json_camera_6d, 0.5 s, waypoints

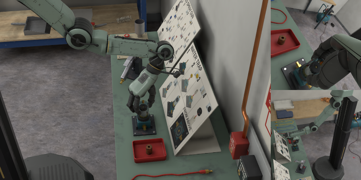R 33 74 1636, 3 76 64, -82 39 -42, 41, tips 20 24 149, 31 85 150, 8 85 150, -14 52 67. Camera 1226, -3 -76 -65
{"arm": {"position": [0.033, 0.074, 1.636], "rotation": [0.570, 0.517, -0.639, -0.821, 0.387, -0.419], "gripper": 0.041, "thumb": [0.020, 0.024, 0.149], "index": [0.031, 0.085, 0.150], "middle": [0.008, 0.085, 0.150], "ring": [-0.014, 0.052, 0.067]}}

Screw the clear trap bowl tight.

{"arm": {"position": [0.033, 0.074, 1.636], "rotation": [0.705, 0.440, -0.557, -0.709, 0.471, -0.525], "gripper": 0.049, "thumb": [0.019, 0.021, 0.149], "index": [0.031, 0.090, 0.150], "middle": [0.008, 0.090, 0.150], "ring": [-0.014, 0.052, 0.067]}}
